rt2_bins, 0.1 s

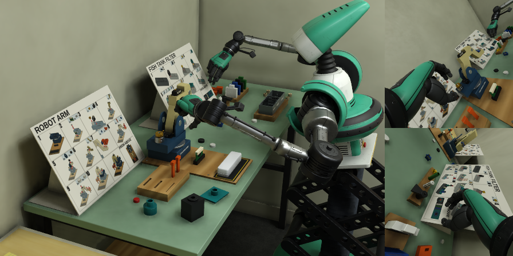R 635 -314 110, 35 4 -93, 10 99 8, 32, tips 15 23 124, 23 71 125, 6 71 125, -10 40 66, -21 39 60. L 457 410 233, 44 -37 -82, -62 53 -58, 43, tips 15 -18 124, 24 -76 125, 6 -76 125, -10 -40 66, -21 -39 60. Base. Camera -161 1858 910, 35 -84 -41, -92 -39 2

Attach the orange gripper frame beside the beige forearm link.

0 130 110 123 125 124 138 170 128 128 128 128 128 128 128 128 128 128 128 128 128 128 128 128 128 128 128 128 128 140 128 128 128 128 128 128 128 128 128 128 128 128 128 128 128 128 128 128
